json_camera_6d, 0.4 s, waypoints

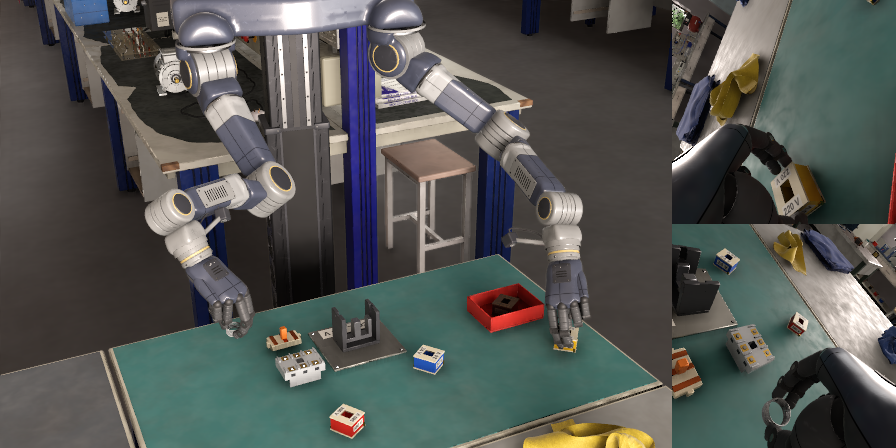R -189 186 1622, 4 90 44, 79 24 -56, 23, tips 15 28 124, 24 66 125, 6 65 124, -10 43 56, -22 41 51. L 438 207 1696, 28 89 35, 32 -43 84, 47, tips 15 -17 124, 23 -78 126, 6 -80 125, -10 -40 65, -21 -39 59. Base. Camera 975, -3 -90 -44
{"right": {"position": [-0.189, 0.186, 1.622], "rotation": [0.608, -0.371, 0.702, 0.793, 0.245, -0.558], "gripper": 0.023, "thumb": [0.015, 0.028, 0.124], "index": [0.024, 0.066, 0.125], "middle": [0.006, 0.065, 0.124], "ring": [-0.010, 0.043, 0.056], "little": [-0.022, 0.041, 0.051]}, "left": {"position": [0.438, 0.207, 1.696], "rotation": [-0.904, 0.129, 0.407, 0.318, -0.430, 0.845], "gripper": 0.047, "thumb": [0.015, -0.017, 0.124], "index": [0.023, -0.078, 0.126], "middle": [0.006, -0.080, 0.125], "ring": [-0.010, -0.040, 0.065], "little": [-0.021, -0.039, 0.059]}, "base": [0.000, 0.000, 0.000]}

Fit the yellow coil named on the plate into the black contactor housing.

{"right": {"position": [-0.189, 0.187, 1.622], "rotation": [0.608, -0.373, 0.701, 0.793, 0.244, -0.559], "gripper": 0.007, "thumb": [0.018, 0.041, 0.121], "index": [0.022, 0.057, 0.123], "middle": [0.006, 0.061, 0.123], "ring": [-0.010, 0.043, 0.056], "little": [-0.021, 0.041, 0.052]}, "left": {"position": [0.439, 0.212, 1.699], "rotation": [-0.904, 0.130, 0.407, 0.318, -0.430, 0.845], "gripper": 0.039, "thumb": [0.015, -0.017, 0.124], "index": [0.023, -0.072, 0.125], "middle": [0.006, -0.073, 0.125], "ring": [-0.010, -0.040, 0.066], "little": [-0.021, -0.039, 0.060]}, "base": [-0.001, 0.000, 0.000]}
